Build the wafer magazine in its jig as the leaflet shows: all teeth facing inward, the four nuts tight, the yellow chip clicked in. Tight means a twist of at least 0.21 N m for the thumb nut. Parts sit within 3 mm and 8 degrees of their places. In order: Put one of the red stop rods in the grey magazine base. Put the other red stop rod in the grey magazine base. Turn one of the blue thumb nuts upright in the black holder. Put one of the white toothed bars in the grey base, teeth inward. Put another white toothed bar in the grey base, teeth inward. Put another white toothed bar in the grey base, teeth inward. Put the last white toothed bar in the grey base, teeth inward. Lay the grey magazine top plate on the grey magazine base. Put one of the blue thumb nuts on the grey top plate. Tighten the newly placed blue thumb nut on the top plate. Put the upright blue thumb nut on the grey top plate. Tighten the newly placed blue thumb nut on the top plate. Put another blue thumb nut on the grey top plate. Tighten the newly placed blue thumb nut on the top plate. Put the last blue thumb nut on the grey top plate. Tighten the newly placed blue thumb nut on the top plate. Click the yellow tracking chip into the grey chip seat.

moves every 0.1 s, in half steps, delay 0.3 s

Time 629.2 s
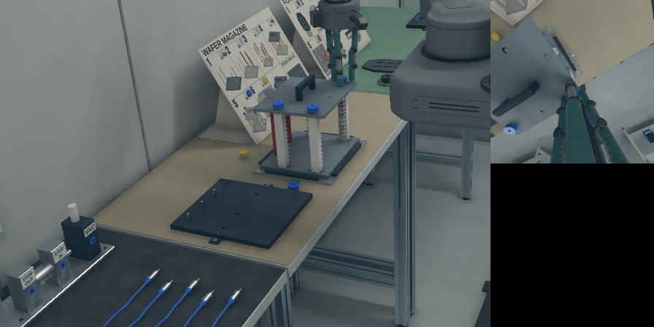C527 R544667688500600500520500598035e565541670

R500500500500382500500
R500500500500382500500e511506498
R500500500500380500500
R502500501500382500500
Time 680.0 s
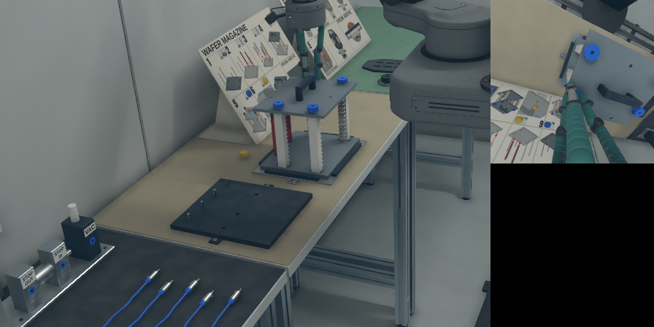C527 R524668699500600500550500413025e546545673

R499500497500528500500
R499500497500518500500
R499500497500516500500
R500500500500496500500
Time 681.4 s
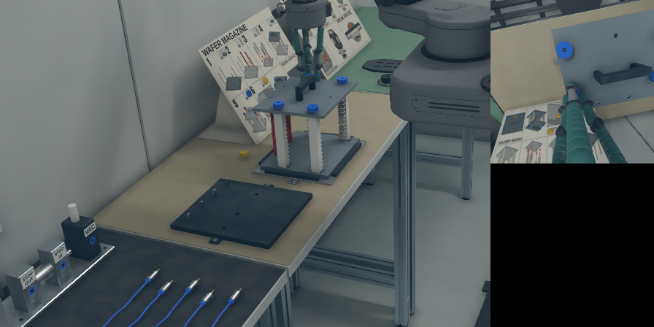C527 R524668699500600500505500400025e544545672

R500500500500504500500
hold
hold
hold
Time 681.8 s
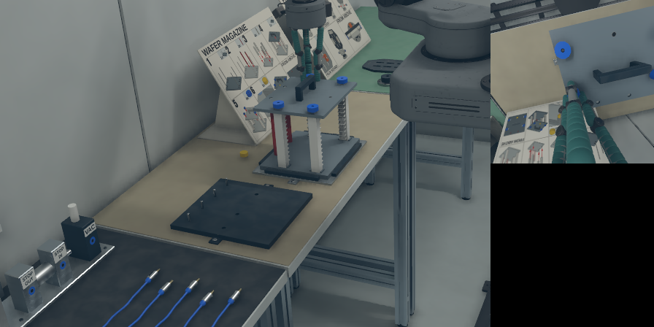C527 R524668699500600500503500400025e544545672

hold
hold
hold
hold
hold
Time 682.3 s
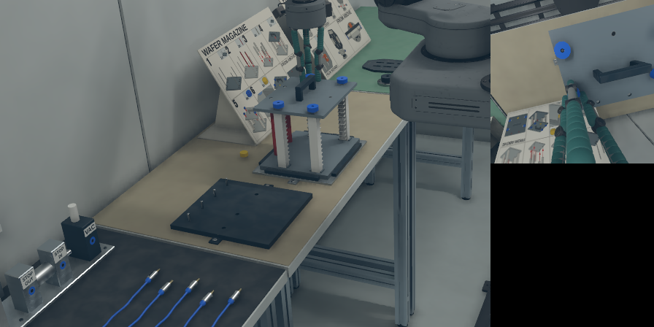C527 R524668699500600500502500400033e544545672

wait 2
R500488500
R497474498500496500500
R481458493500480500500
R459450486500462500500
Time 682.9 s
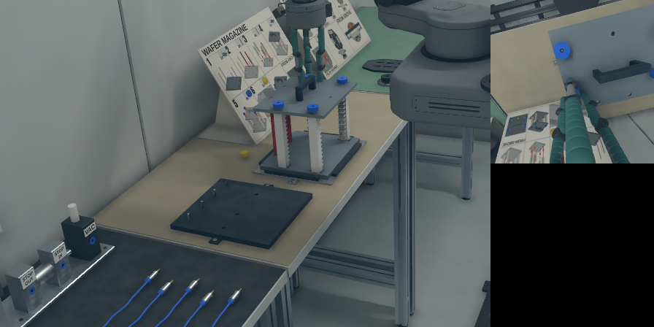C527 R524667699500600500502500400040e544545672

R431462478500450500500
R411480472498444499503
R399496469498444499500
R401506470500448500500
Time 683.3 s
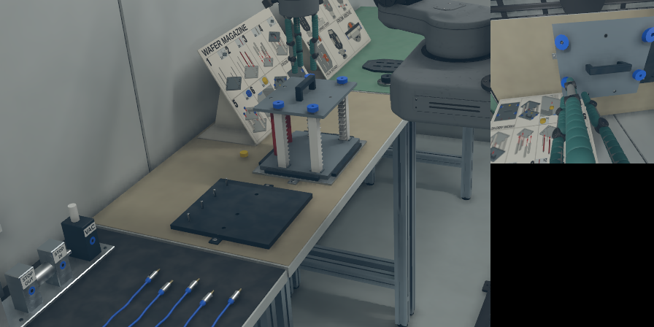C527 R518658697500600500521500402040e545541667

R406518469502446501500
R411532469502442501500
R423554475500440500500
R435570482499440502500
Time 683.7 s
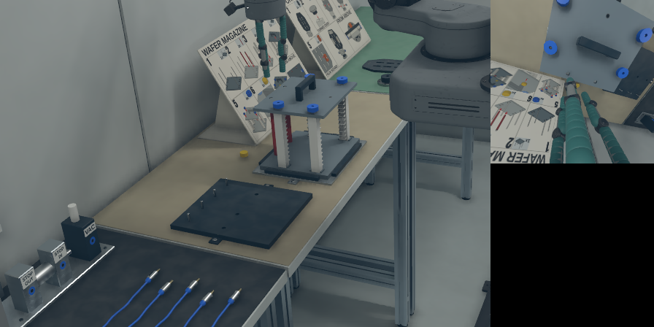C527 R497658690501600500559499419041e534545663

R451584488501440503500
R466592490501442503500
R478598493501444503500
R485602498501446503500
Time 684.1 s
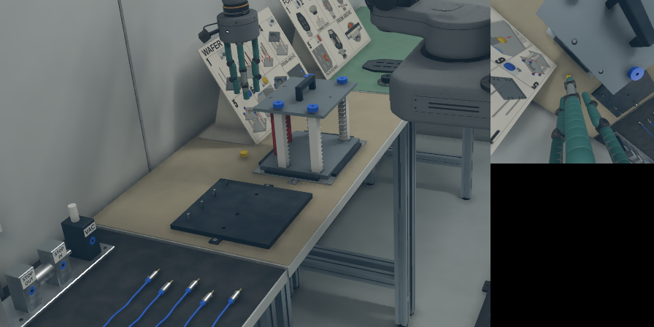C527 R481670685501600500589499454043e520556662

R494598501501452503500
R499586502501460503500
R501562503501472503500
R501538503501486503500
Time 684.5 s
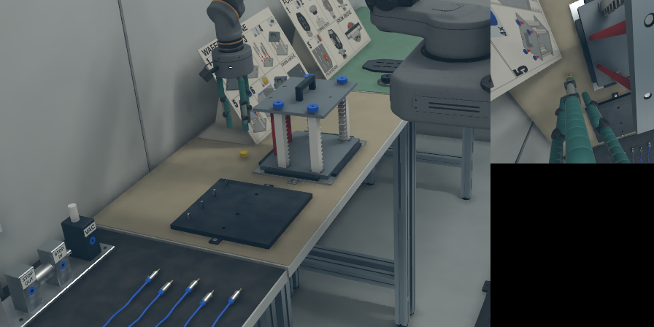C527 R477692683502600500600498494043e510572664

R502518501499494502500
hold
hold
hold
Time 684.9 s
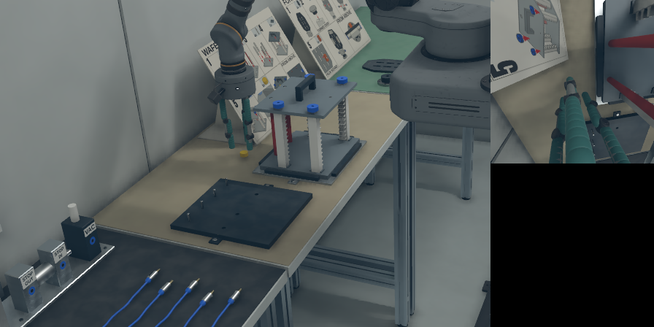C527 R477704684501600500599499512043e508583666

R499510502502502501497
R498522503502500501489
R498528503500500500500
R499526502
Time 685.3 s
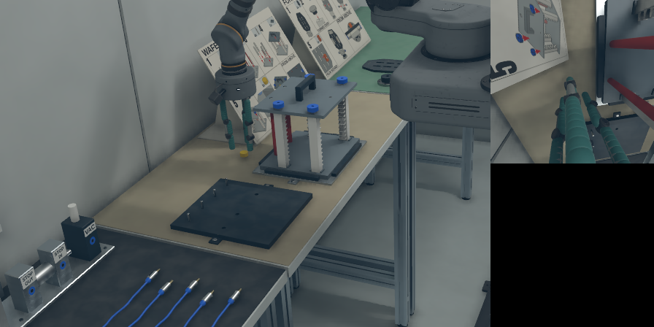C527 R477704684500600500599500512043e508583666

R500516500
hold
hold
R500500500500500500468
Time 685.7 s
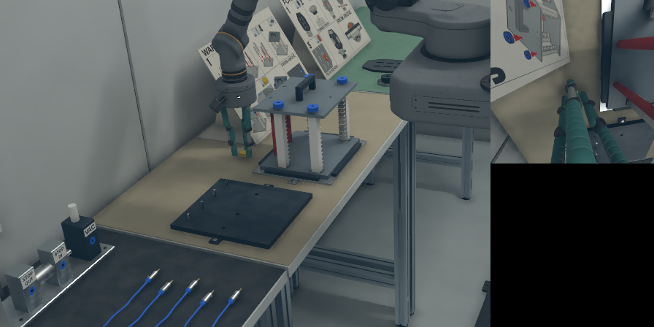C527 R477710684501600500599499512032e507588666

hold
hold
hold
hold
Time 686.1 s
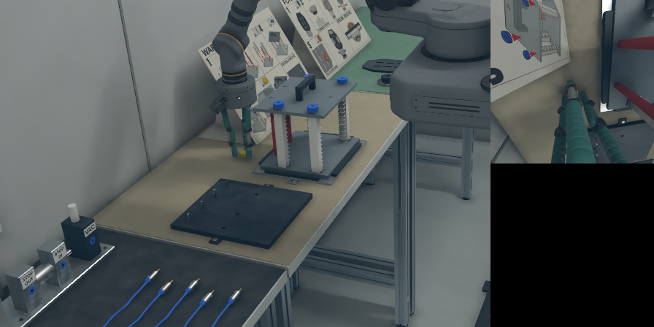C527 R477710684500600500599500512028e507589666

hold
hold
hold
hold
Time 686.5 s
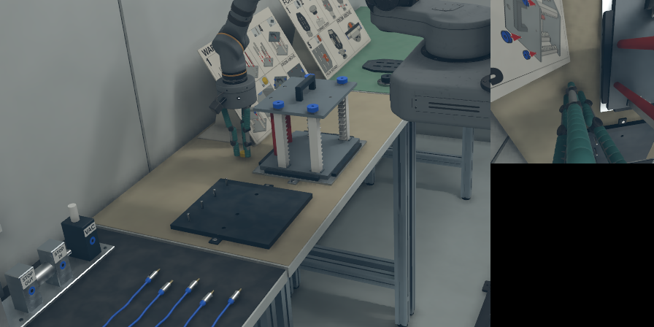C527 R477710684500600500599500512020e507589666

hold
R500488500
R500472500
R502446501
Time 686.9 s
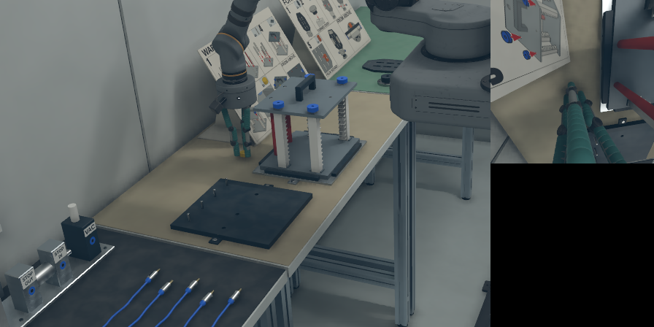C527 R477710684500600500599500512020e507589666

R502424501
R501408498
R502400497
R507400497
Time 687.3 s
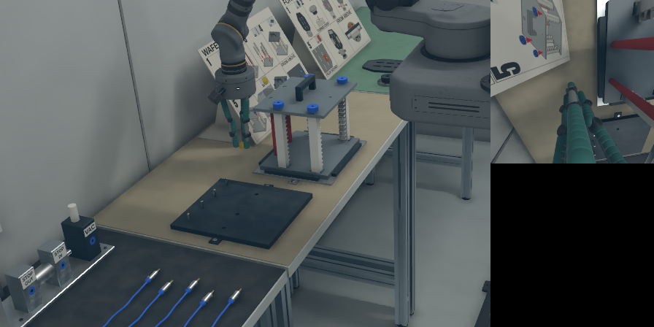C527 R476702684500600500599500512020e508583666

R514398497
R523400493
R535406489
R549414486
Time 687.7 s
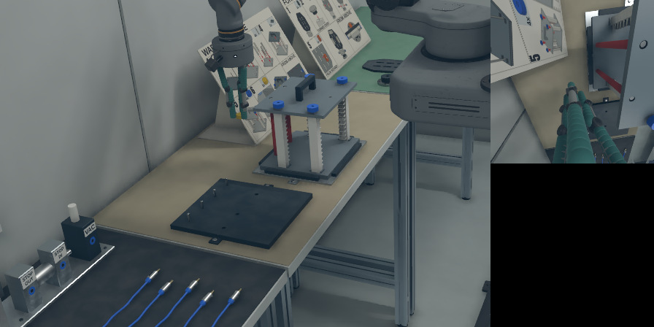C527 R477680684499600500599501512020e513566663

R561422482e568436482
R576436477498502499500
R587452475
R594468472
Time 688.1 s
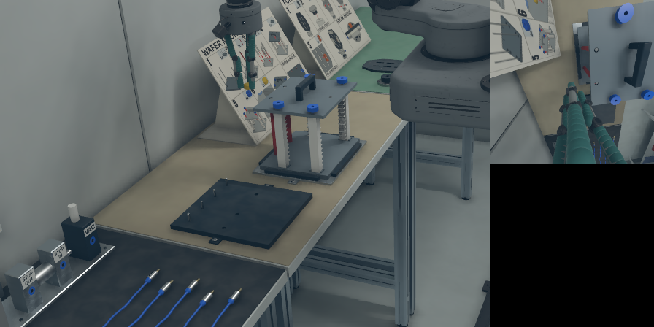C527 R486660681499600501599501512020e524550658

R595482470
R599494471
R599502471
R599516471
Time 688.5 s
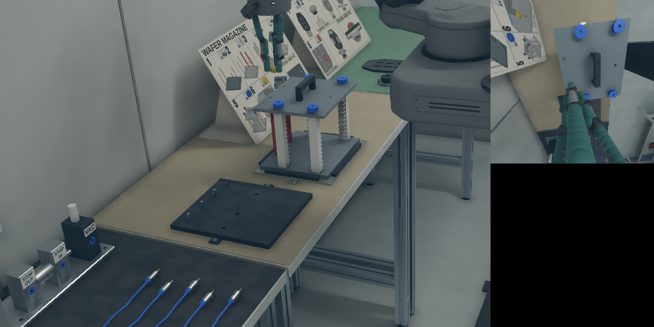C527 R505650676498600501599501511020e541538654

R591530473
R571548479e513504517
R547562485e487518535
R523554493e477524533
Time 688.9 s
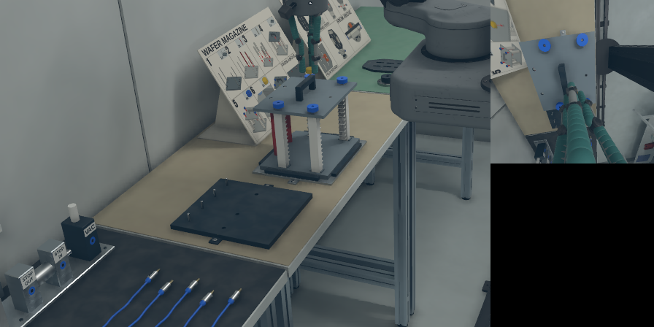C527 R526652669499600500599501511020e555531650

R507534497e484522521
R501514498
hold
R500500500
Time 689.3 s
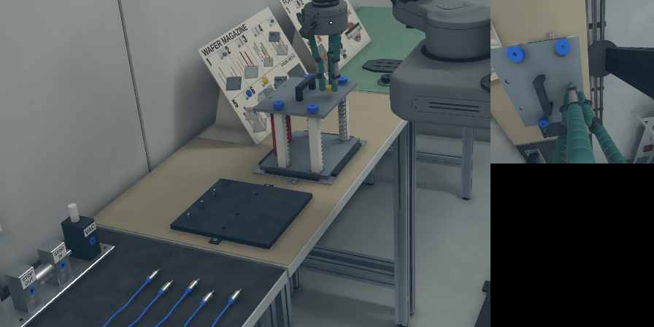C527 R535664667500600500599500511020e554534655

hold
hold
R500502500
R499506502
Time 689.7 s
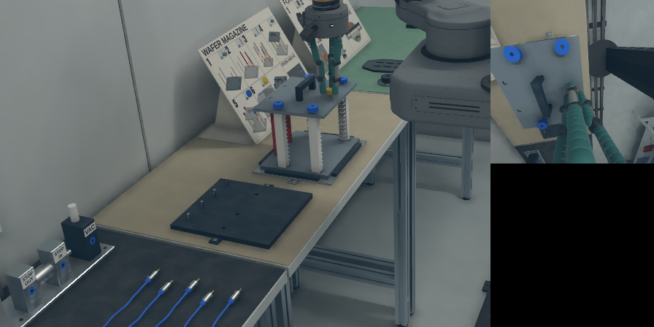C527 R535665667500600500599500511020e553536656

R499508502
R500508500
R500508500e502508504
R500506500e505508503
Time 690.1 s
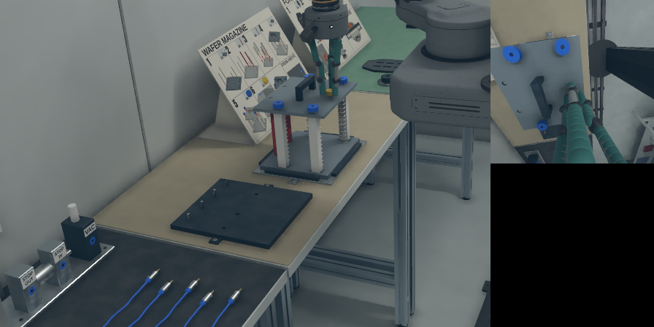C527 R534665667500600500599500511020e553536657

R500504500
hold
hold
R500506500
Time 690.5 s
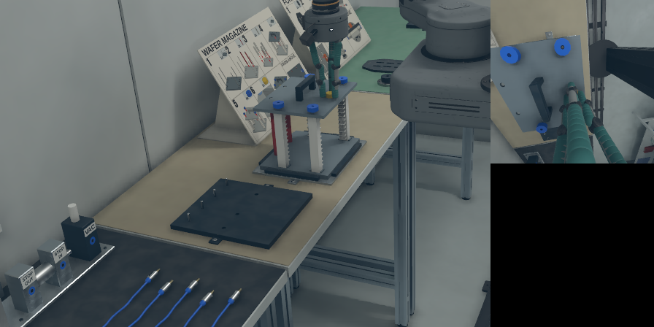C527 R535667667500600500599500511020e552537657

R500512500
R500516500e493514507
R500520500e493516507
Re490514508
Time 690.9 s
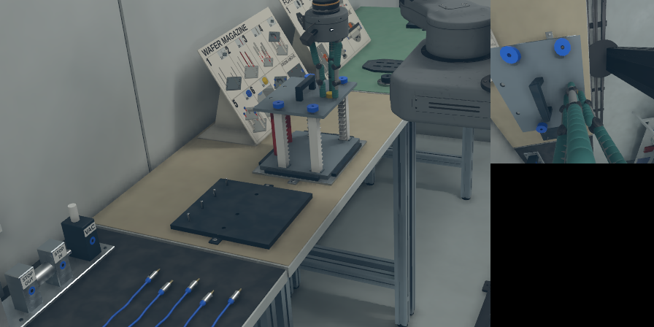C527 R535667667500600500599500511020e552537657

hold
hold
hold
R500512500
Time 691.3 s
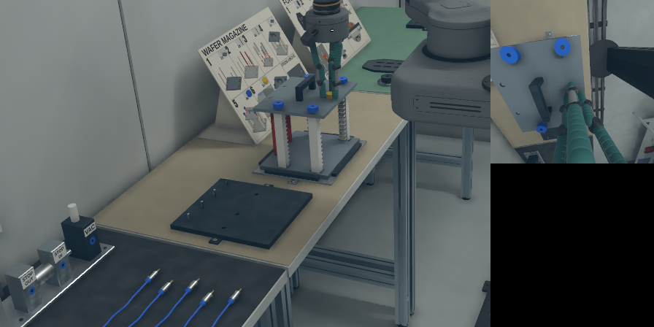C527 R535667667499600500599501511020e553538658

R500506500
R500502500e507506500
R500498500
hold
R500496500
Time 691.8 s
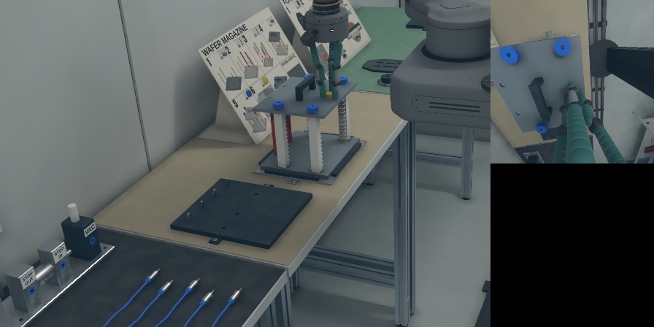C527 R535667667500600500599500511020e553538658

hold
hold
R500498500
R500500500500500500514
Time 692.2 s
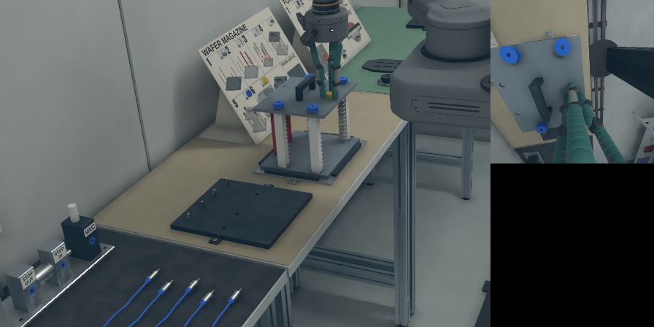C527 R535667667500600500599500511020e555538657

hold
hold
hold
hold
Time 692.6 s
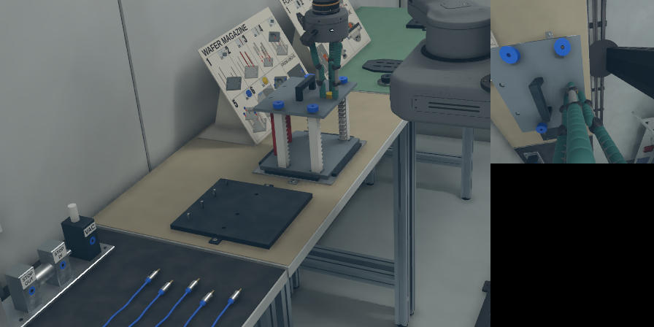C527 R534667667500600500599500511022e555538657

hold
R500490500e515498495
R500478500e527492491
R502456501e541480484
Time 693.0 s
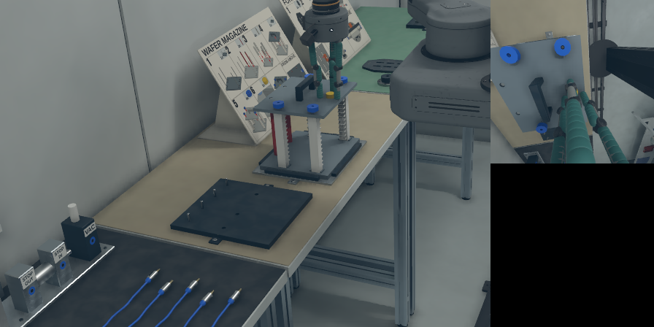C527 R534667667500600500599500511034e555538657

R500436500500500500510e553470477
R498420499e563468472
R500412500499500497528
R502418501
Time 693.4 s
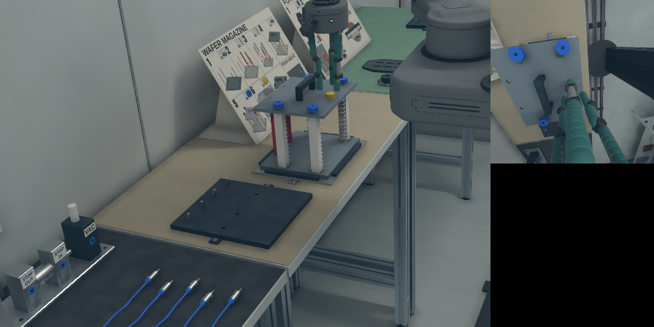C527 R535660667500600500599500511034e560536655

R500428500500500500524
R500448500
R500470500
R499486502
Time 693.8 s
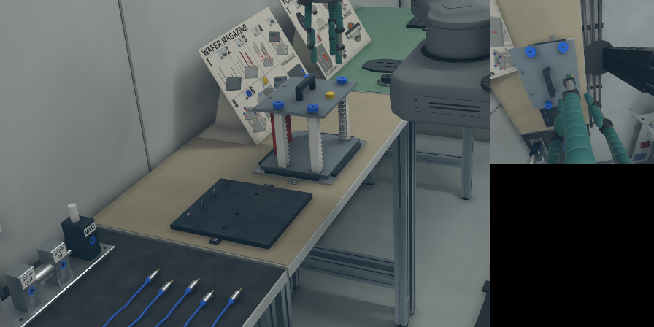C527 R535642667500600500599500511059e574530649

hold
hold
hold
hold
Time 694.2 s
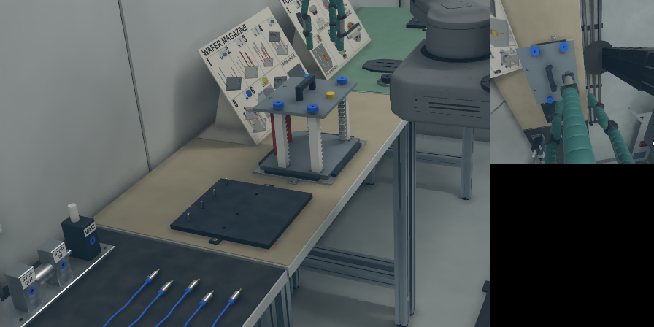C527 R535636667500600500599500511070e579528646

hold
hold
hold
hold
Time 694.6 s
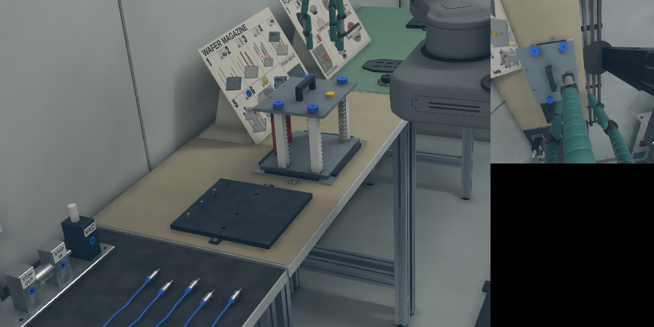C527 R535636667500600500599500511070e579528646

hold
hold
hold
hold
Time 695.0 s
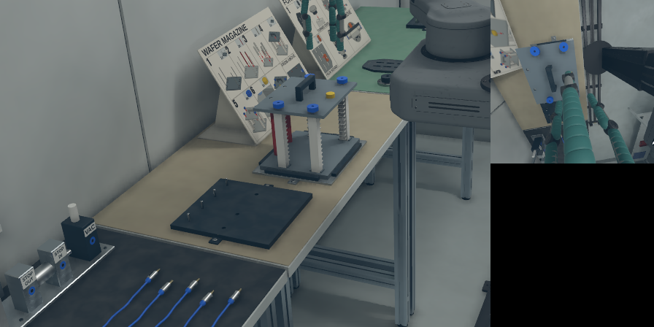C527 R535636667500600500599500511070e579528646

done
